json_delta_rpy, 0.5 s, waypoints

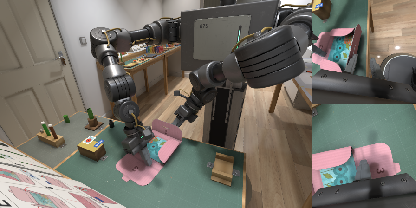R 549 -83 816, 0 34 -94, 100 -1 0, 0. L 354 -89 843, 32 -49 -81, -93 1 -37, 38. Camera 839 213 1265, -69 -56 -46, -59 80 -8

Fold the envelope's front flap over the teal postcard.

{"right": {"position": {"x": -0.7, "y": 0.5, "z": -8.3}, "rotation": {"roll": 0.0, "pitch": 0.3, "yaw": 0.1}}, "left": {"position": {"x": 2.9, "y": -0.1, "z": -1.1}, "rotation": {"roll": -0.1, "pitch": 0.2, "yaw": 0.1}, "grip": 0.35}}
